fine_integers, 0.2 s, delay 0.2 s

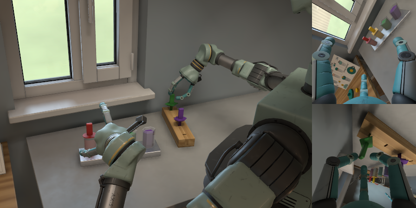R 649 -419 133, 37 46 -80, -77 63 0, 34, tips 0 -25 147, 22 13 146, -21 12 147. L 495 158 257, 77 -52 -37, -64 -64 -43, 142, tips 0 82 147, 71 -41 147, -71 -41 147. Base. Camera -60 692 759, 52 -72 -46, -79 -61 6
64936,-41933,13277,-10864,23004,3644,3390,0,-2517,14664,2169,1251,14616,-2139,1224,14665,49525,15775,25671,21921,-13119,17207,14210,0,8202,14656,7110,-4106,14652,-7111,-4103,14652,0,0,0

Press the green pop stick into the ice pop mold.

64981,-41918,11021,-10857,22990,3630,2034,0,-1694,14663,1767,986,14616,-1505,796,14664,49510,15748,25687,21926,-13125,17202,14210,0,8202,14656,7110,-4106,14652,-7111,-4103,14652,6,-8,-1
